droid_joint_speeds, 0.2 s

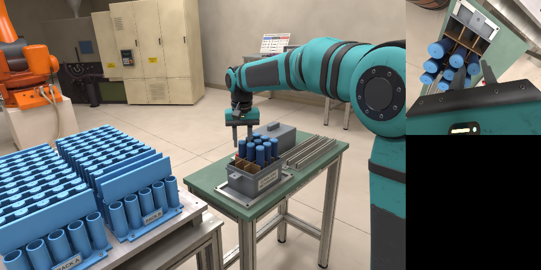R joints 47 5 98 0 77 21, 498 -468 134, 1 0 -100, 93 37 1, 36. Camera 211 358 536, 43 -82 -38, -90 -44 -8

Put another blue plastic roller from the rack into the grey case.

[0.00, -0.01, -0.10, 0.00, 0.11, 0.00, 0.68]
